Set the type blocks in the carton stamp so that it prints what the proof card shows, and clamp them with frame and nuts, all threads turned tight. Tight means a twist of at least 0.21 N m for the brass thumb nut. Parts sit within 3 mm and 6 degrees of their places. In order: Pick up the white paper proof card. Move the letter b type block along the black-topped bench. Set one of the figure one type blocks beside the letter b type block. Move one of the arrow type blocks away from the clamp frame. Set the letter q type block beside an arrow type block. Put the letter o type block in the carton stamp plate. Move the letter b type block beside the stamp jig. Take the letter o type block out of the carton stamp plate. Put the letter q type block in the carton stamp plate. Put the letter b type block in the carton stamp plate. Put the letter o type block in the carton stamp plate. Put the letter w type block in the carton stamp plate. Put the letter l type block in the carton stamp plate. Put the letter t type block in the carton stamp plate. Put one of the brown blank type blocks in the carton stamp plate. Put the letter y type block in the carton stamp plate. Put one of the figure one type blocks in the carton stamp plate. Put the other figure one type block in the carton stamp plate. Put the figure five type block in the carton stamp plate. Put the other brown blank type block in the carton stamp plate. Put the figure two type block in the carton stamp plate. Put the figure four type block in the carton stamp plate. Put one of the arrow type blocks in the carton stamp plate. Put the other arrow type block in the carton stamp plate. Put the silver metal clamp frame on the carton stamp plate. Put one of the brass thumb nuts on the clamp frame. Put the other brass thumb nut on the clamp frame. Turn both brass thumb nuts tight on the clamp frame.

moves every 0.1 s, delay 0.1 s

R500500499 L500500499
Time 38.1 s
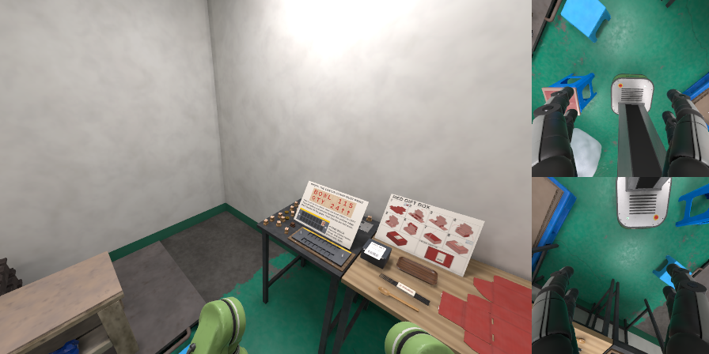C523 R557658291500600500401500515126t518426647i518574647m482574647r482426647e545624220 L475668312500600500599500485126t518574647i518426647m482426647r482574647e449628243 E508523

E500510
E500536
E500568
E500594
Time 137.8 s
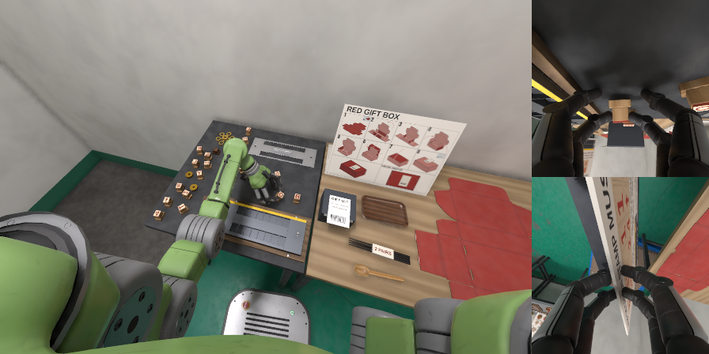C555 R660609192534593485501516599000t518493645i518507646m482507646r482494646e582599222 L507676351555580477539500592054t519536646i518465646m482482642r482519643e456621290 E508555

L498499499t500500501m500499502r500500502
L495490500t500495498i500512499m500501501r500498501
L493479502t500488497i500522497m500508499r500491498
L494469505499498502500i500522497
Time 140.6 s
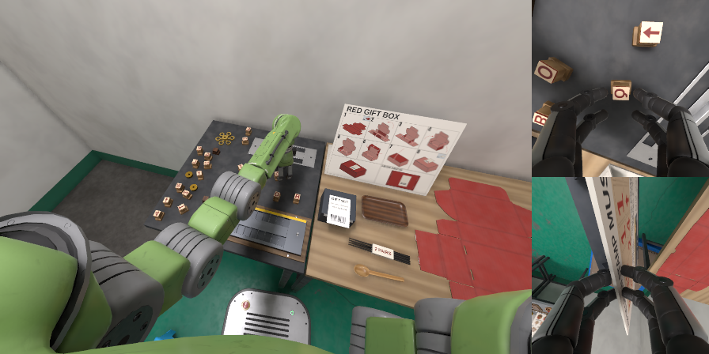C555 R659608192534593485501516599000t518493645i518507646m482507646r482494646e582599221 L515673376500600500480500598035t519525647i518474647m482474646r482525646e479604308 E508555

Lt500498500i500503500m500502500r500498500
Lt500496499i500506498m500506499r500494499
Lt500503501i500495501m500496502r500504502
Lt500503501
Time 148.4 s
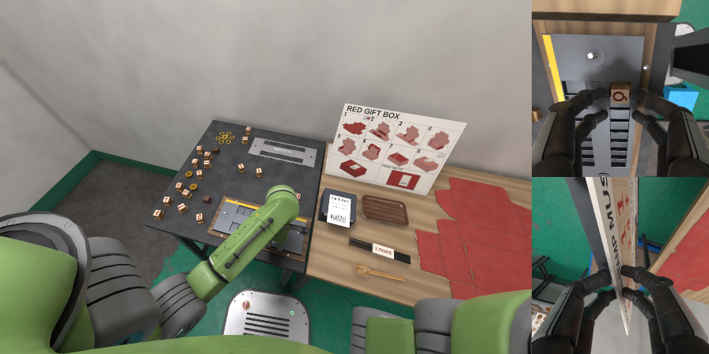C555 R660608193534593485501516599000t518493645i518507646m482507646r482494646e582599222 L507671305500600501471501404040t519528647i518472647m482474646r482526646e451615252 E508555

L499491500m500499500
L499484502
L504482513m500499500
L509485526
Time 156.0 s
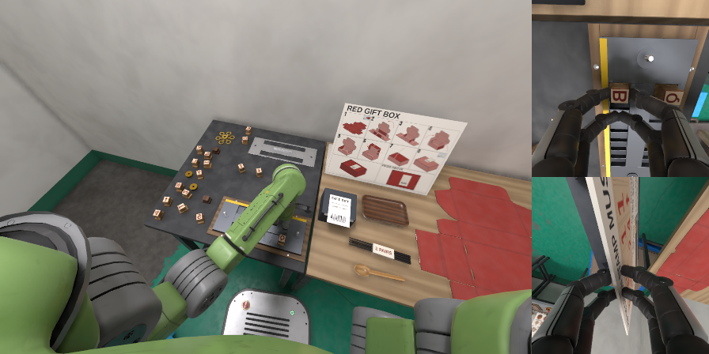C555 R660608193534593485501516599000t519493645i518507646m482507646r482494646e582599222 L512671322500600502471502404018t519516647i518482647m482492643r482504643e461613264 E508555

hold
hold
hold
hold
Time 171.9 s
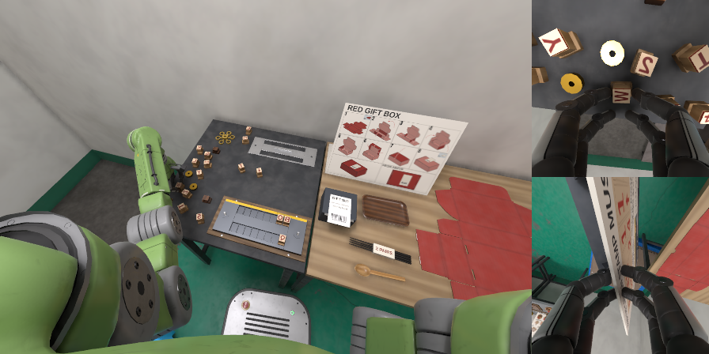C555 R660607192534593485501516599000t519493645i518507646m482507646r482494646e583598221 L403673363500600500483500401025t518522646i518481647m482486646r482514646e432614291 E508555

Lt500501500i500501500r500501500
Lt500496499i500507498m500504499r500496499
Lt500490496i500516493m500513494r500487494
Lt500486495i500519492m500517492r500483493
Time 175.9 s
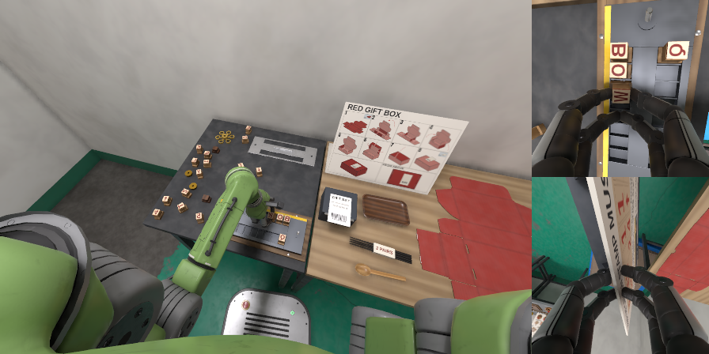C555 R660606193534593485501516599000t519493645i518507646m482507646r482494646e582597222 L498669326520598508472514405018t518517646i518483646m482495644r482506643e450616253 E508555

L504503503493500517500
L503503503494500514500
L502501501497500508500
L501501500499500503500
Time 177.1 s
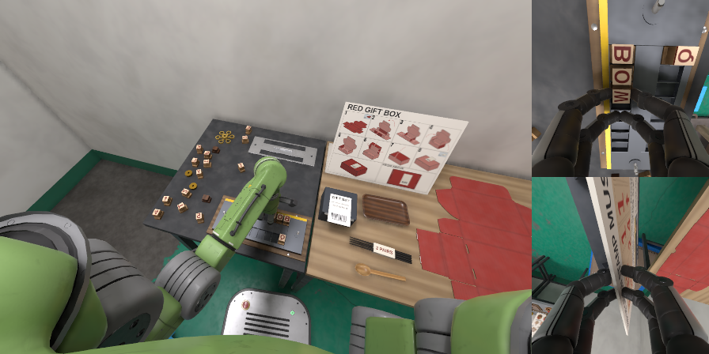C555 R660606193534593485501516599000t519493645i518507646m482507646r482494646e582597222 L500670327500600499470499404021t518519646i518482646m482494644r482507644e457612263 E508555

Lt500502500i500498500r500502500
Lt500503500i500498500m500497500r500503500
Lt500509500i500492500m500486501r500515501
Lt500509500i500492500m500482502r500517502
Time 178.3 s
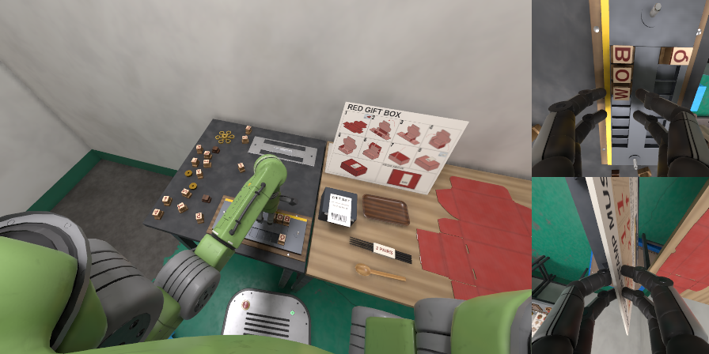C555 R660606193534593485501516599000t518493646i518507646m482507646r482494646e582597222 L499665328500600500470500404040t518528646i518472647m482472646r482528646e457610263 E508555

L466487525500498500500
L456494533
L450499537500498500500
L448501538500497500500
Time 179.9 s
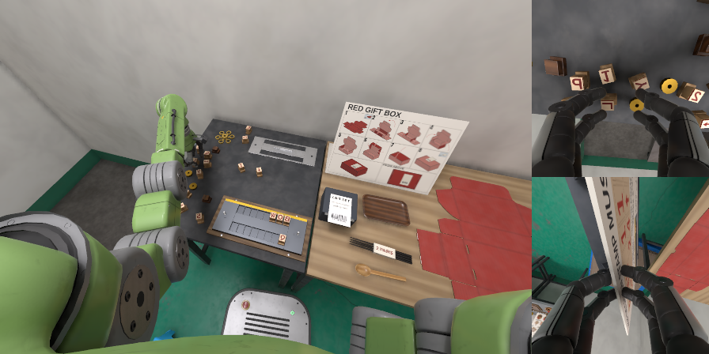C555 R660606192534593485501516599000t518493646i518507646m482507646r482494646e582596221 L418664391500600498483498401040t518528646i518472647m482472646r482528646e434595317 E508555

L483508512502499501500
L493503505
hold
L500500500501500500500
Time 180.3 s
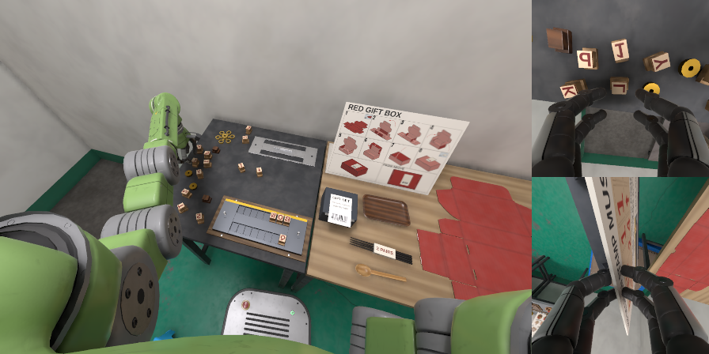C555 R660606192534593485501516599000t518493646i518507646m482507646r482494646e582596221 L413666394500600499484499401040t518528646i518472647m482472646r482528646e431592320 E508555

hold
hold
hold
hold
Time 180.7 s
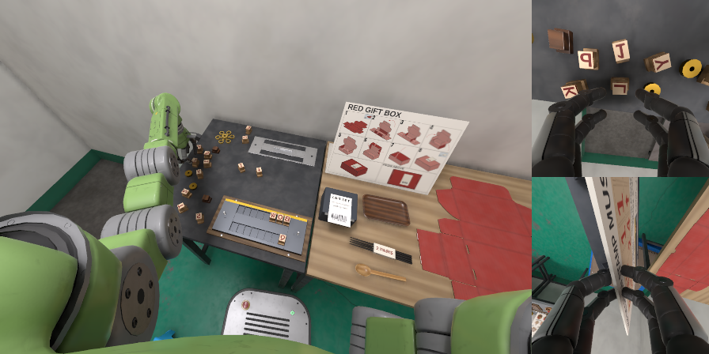C555 R660606192534593485501516599000t518493646i518507646m482507646r482494646e582597221 L413666395500600500484500401040t518528646i518472647m482472646r482528646e431592320 E508555

hold
L499507499t500496500i500504500m500504500r500496500
L499515500t500497499i500506499m500505499r500495499
L499515500t500499500i500502500m500501500r500499500
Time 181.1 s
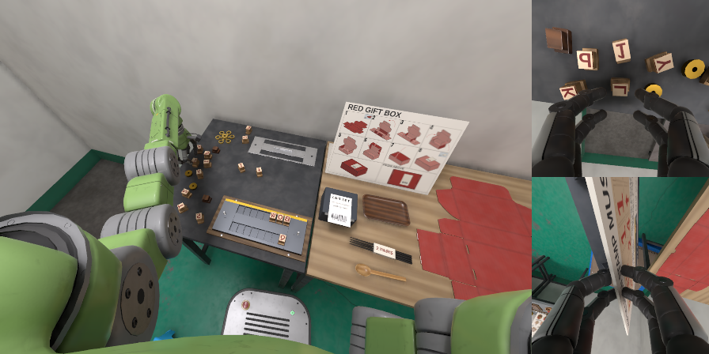C555 R660606192534593485501516599000t518493646i518507646m482507646r482494646e582597221 L413669395500600500484500401035t518526646i518475646m482474646r482526646e431593321 E508555

L499510500t500499500i500503500m500502500r500498500
L499505499t500493499i500509498m500509498r500491498
L499501499t500500501i500501500m500500501r500500501
Lt500495499i500508498m500508498r500492498
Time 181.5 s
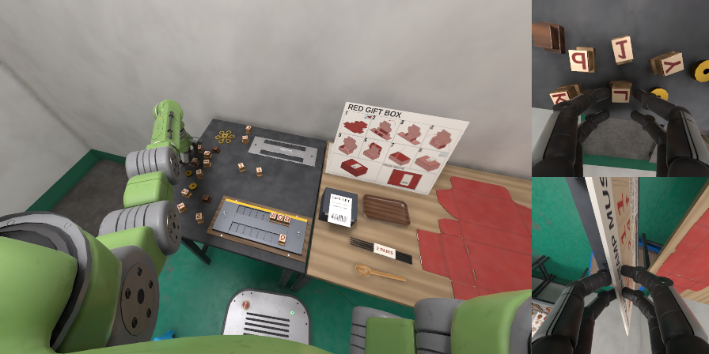C555 R660606192534593485501516599000t518493646i518507646m482507646r482494646e582596221 L413672395500600500484500401026t518522646i518480646m482479645r482521645e431594321 E508555

Lt500502501i500495501m500496501r500503501
Lt500498500i500500501m500501501r500499501
Lt500494501i500502502m500502502r500498502
Lt500491501i500503501m500508501r500497501
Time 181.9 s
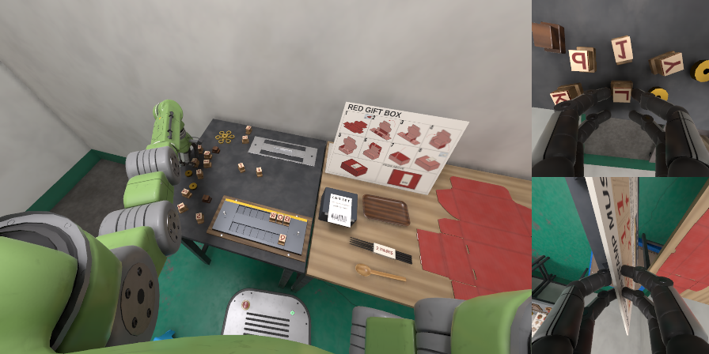C555 R660606192534593485501516599000t518493646i518507646m482507646r482494646e582597221 L413672395500600500484500401025t518521646i518480647m482479647r482521647e431594322 E508555

Lt500496500i500505500m500505500r500495500
Lt500501500i500501500m500506500r500494500
Lt500495498i500506498m500504499r500496499
Lt500489496i500513495m500511496r500490496
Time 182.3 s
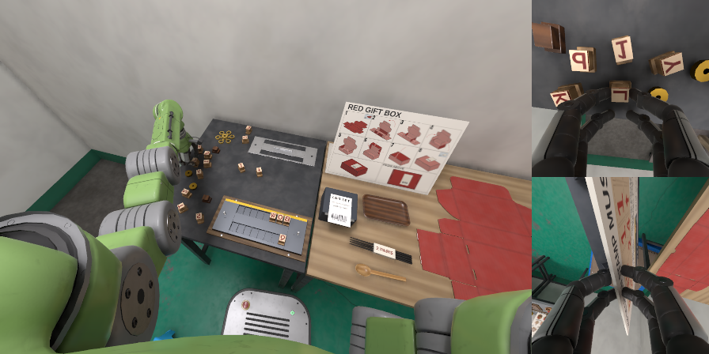C555 R660606192534593485501516599000t518493646i518507646m482507646r482494646e582597221 L413672395500600500484500401022t518519647i518480647m482485647r482516647e431594322 E508555

Lt500483494i500520492m500516492r500485493
L499498499t500484494i500522491m500516492r500484493
L499490499t500484494i500523491
L501480498m500509496r500491496
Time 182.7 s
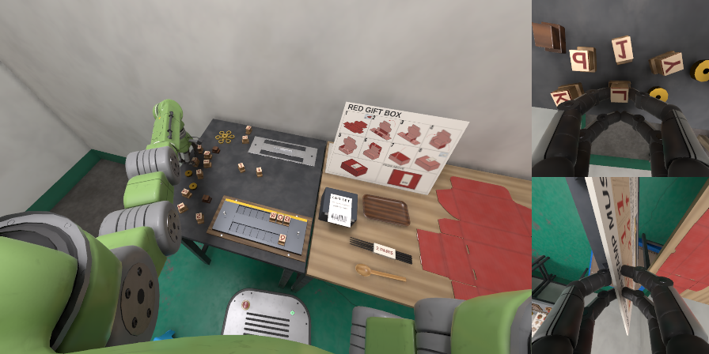C555 R660606192534593485501516599000t518493646i518507646m482507646r482494646e582596221 L413670395500600500484500401018t518515647i518481647m482495642r482506643e431593321 E508555

L508470492500500499500e506508487
L518466484500501498500e510514482
L533477473501502496500
Re503501499 L546491464501502494500
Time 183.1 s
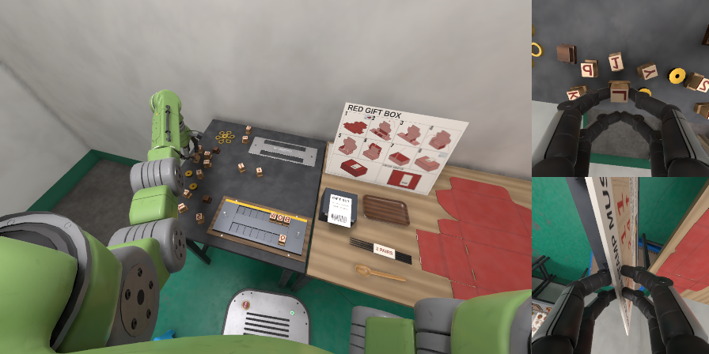C555 R660607192534593484502516599000t518493646i518507646m482507646r482494646e582598221 L422659389503600502483503402018t518515647i518481647m482495643r482506643e436600312 E508555

L552501459500502494500
L553501459500502494500
L552501459500502493500
L552501460500503493500
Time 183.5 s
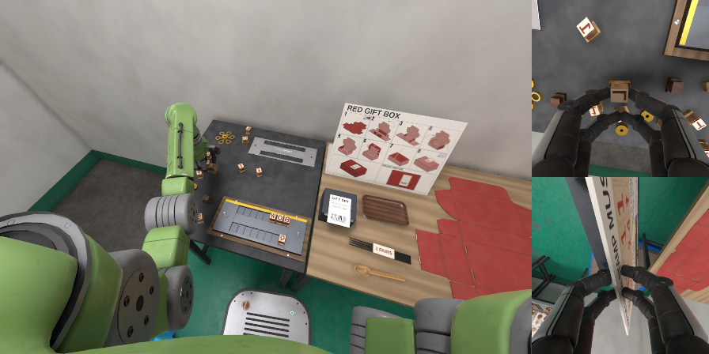C555 R660607192534593485501516599000t518493646i518507646m482507646r482494646e582598222 L444659371511599504480507402018t518515647i518481647m482495643r482506643e444609293 E508555

L552501460500503493500t500486494i500522491m500508496r500492496
L552501459500502493500
L550501456500502492500
L548501454500503492500e506511459
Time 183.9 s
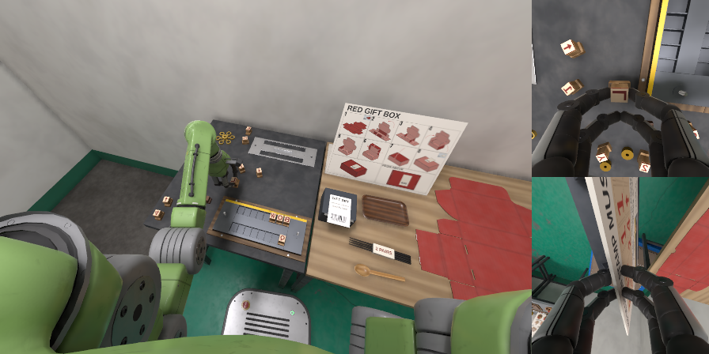C555 R660607192534593485501516599000t518493646i518507646m482507646r482494646e582598222 L465659356518598506478510403018t518515647i518481647m482495643r482506643e449612279 E508555

L546501452501504491500
L543502451501504491500
L535504456501503492500
L526508466501502494500
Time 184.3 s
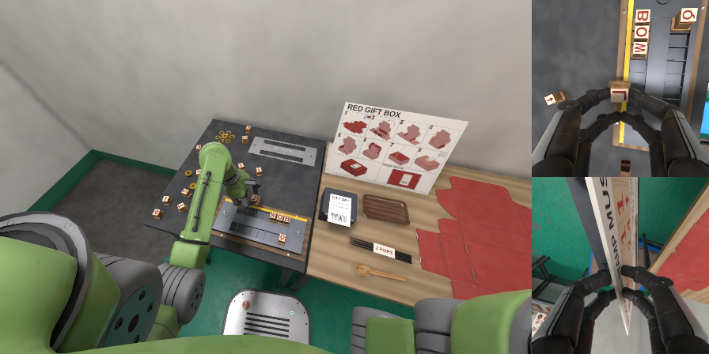C555 R660606193534593485502516599000t518493646i518507646m482507646r482494646e582597222 L486658333531595508474516405018t518515647i518481647m482495643r482506643e450615255 E508555

L516518481500501496500
L507526493
L502519499
L500507500
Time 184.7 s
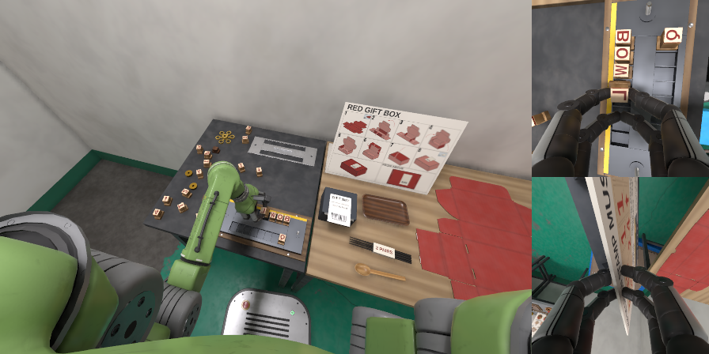C555 R660606193534593485501516599000t518493646i518507646m482507646r482494646e582597222 L491666328534594508474517405018t518515647i518481647m482495643r482506643e449618250 E508555

hold
hold
hold
L499503499
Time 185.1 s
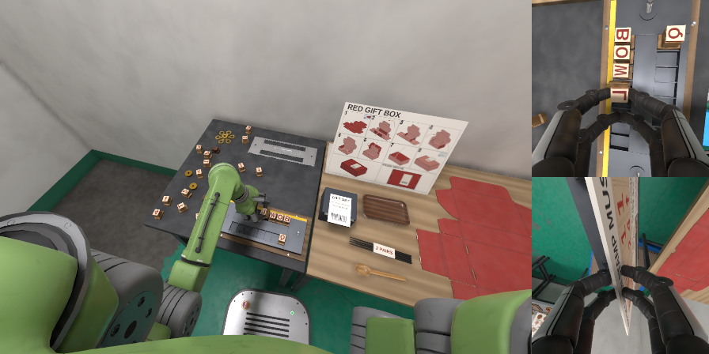C555 R660606193534593485501516599000t518493646i518507646m482507646r482494646e582597222 L491667328534594508474517405018t518515647i518481647m482495643r482506643e449618250 E508555

L499506498
L498506498501500500500
L498504498
L499502497502500505500
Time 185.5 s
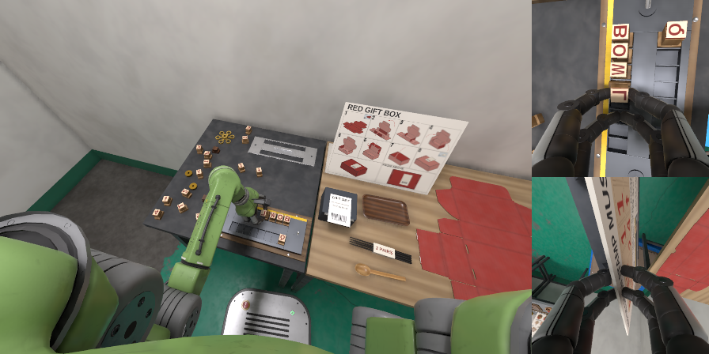C555 R660606193534593485501516599000t518493646i518507646m482507646r482494646e582597222 L491669327534594508474518405018t518515647i518481647m482495643r482506643e448619249 E508555

L500500497502499511500
L502500499498500515500
L504501502493500518500
L504502503492500517500
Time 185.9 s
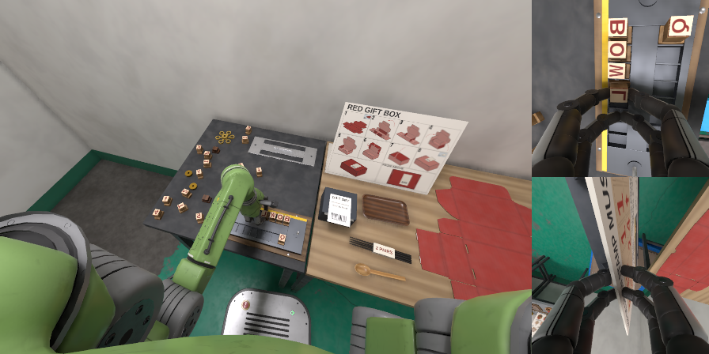C555 R660606193534593485501516599000t518493646i518507646m482507646r482494646e582597222 L491669327517598508472512405018t518515647i518480647m482495643r482506643e449618251 E508555

Rt501524485m499465477 L503503502494500514500
L502501501497500508500
L501501500
hold
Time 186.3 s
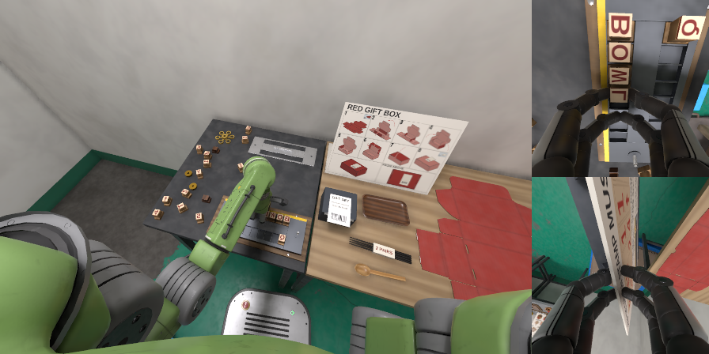C555 R660606193534593485501516599000t519493646i518507646m482507646r482494646e582597222 L493670328500600501471500404018t518515647i518481647m482495643r482506643e455615261 E508555

hold
L499501500
hold
Lt500489496i500518494m500507497r500493497
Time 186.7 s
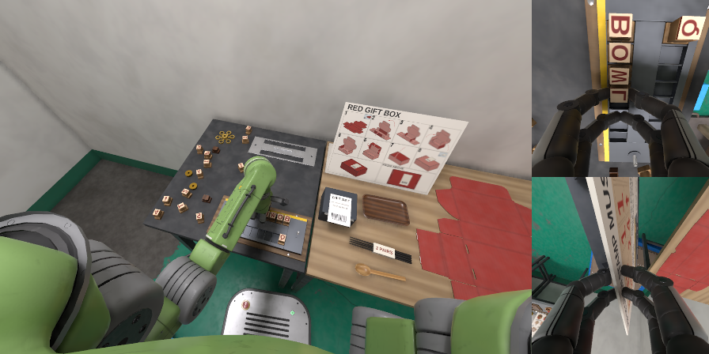C555 R660606193534593485501516599000t519493646i518507646m482507646r482494646e582597222 L493670328500600501471501404018t518515647i518481647m482495643r482506643e455615261 E508555

Lt500496499i500506498m500502499r500498499
Lt500501500i500499500m500499500r500501500
Lt500501500i500499500m500499500r500501500
Lt500502500i500498500m500498500r500502500
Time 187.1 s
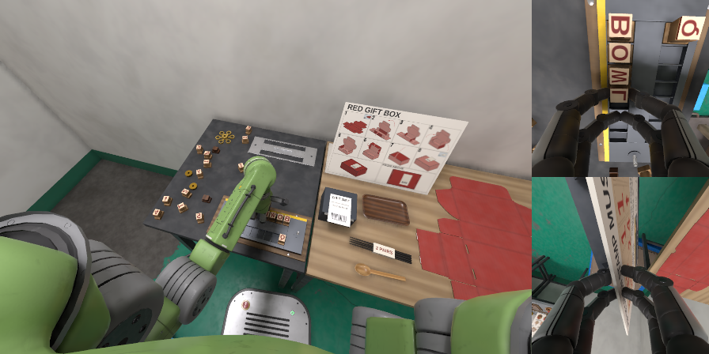C555 R660606193534593485501516599000t519493646i518507646m482507646r482494646e582597222 L493670328500600500471500404022t518517647i518479647m482493643r482508643e455615261 E508555

Lt500502500i500498500m500498500r500502500
Lt500506500i500495500m500492501r500508501
Lt500510499i500491499m500483502r500516502
Li500493500m500483503r500516503
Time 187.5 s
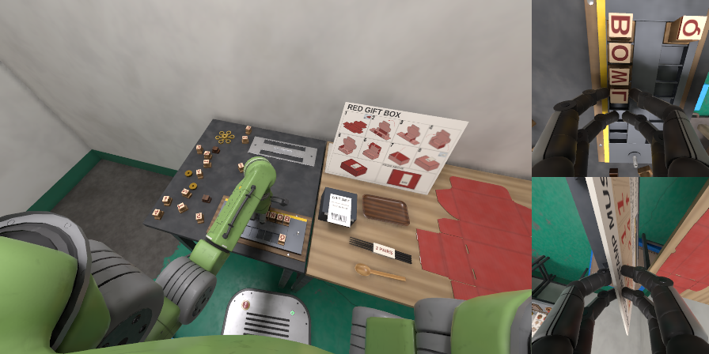C555 R660606193534593485501516599000t519493646i518507646m482507646r482494646e582597222 L493670328500600501471501404029t518521647i518476647m482489644r482512644e455615261 E508555

Li500497499m500487502r500512502
Lt500502500m500493501r500507501
Li500501500m500496501
L499498500
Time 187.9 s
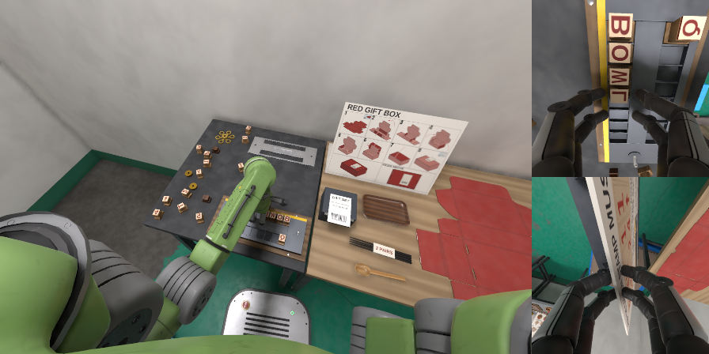C555 R660606193534593485501516599000t519493646i518507646m482507646r482494646e582597222 L493670328500600501471501404040t518528646i518471646m482474646r482527646e455615261 E508555

L499491500
L496483501500501500500
L485480506499504500500
L472482512498508499500
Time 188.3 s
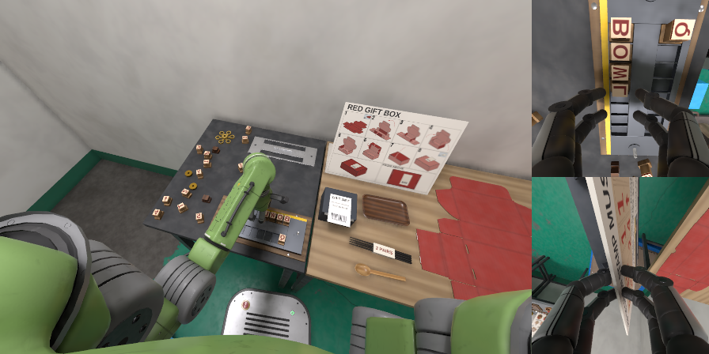C555 R660606193534593485501516599000t519493646i518507646m482507646r482494646e582597222 L490664329500600500468500405040t518528646i518472647m482473647r482528646e454612262 E508555

L458489518497512497500
L447497523496515497500
L442501523496516497500
L441500520497516497500
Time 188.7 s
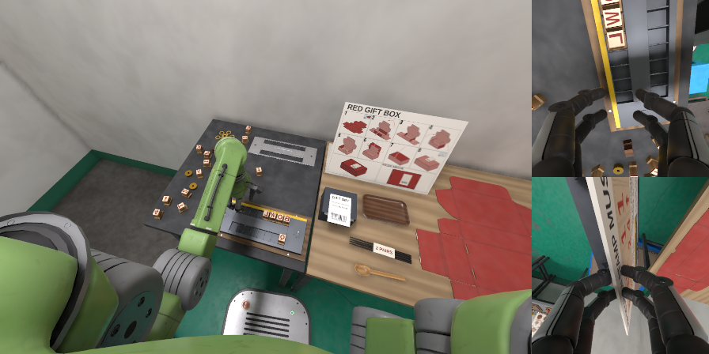C555 R660606193534593485501516599000t519493646i518507646m482507646r482494646e582597222 L470661338505600494449497414040t518528646i518472647m482473647r482528646e452611267 E508555

L440500510497516497500
L439500500497515496500
L439501492498514496500
L440501488498513497500
